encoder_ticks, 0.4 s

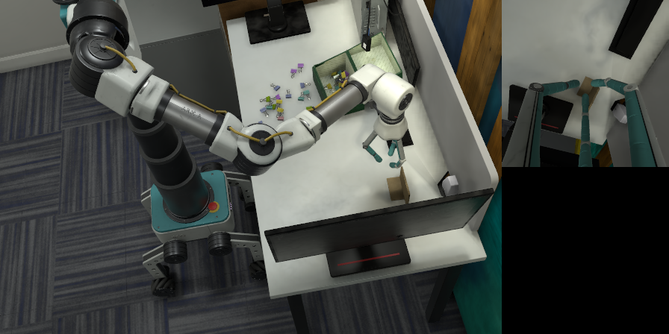R joints 59 31 -70 69 64 -83 44, 665 -254 108, 0 0 -100, 99 -15 0, 27, tips 0 -20 199, 17 10 200, -17 10 200. Torso joints 492. Camera 381 -1094 1525, -6 53 -84, 98 -12 -15
2714,2400,1249,2834,2775,1106,2547,27,0,-20,199,17,10,200,-17,10,200,492

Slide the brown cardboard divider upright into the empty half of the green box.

2753,2339,1247,2602,2803,1160,2335,28,0,-20,199,18,10,200,-17,10,200,492
